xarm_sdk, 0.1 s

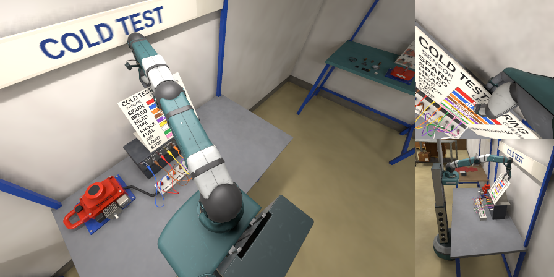R 682 -181 440, -58 -1 -82, 82 -1 -58, 20, tips 16 28 124, 21 64 125, 4 62 125. Base. Head -46 54. Camera -8 120 991, 42 -42 -81, -71 -70 0
arm.set_servo_cartesian([681.6, -180.7, 440.1, -144.8, 0.5, 90.0])
arm.set_gripper_position(177)
arm.move_thumb(15.5, 28.0, 124.5)
arm.move_index(20.8, 64.1, 125.2)
arm.move_middle(4.1, 61.7, 125.2)
base.move(0.0, 0.0, 0.0)
head.move(-45.5, 53.6)

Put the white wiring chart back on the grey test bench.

arm.set_servo_cartesian([681.6, -180.7, 440.1, -144.8, 0.4, 90.0])
arm.set_gripper_position(102)
arm.move_thumb(15.5, 33.1, 124.5)
arm.move_index(20.8, 60.2, 125.2)
arm.move_middle(4.1, 56.7, 125.2)
base.move(0.2, 0.0, 0.0)
